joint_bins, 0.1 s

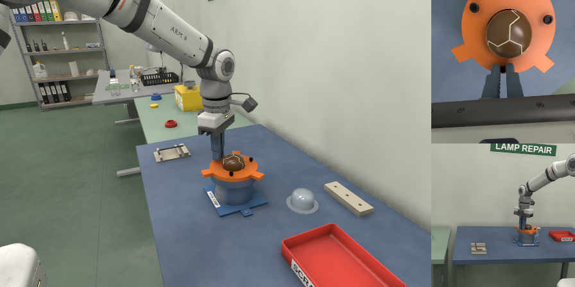R joints -24 33 88 1 59 -109, 594 240 112, -1 1 -100, -74 -67 0, 8. Torso joints 434. Camera 385 -311 419, 31 85 -42, 93 -36 -4

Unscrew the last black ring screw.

128 129 127 128 129 83 0 128
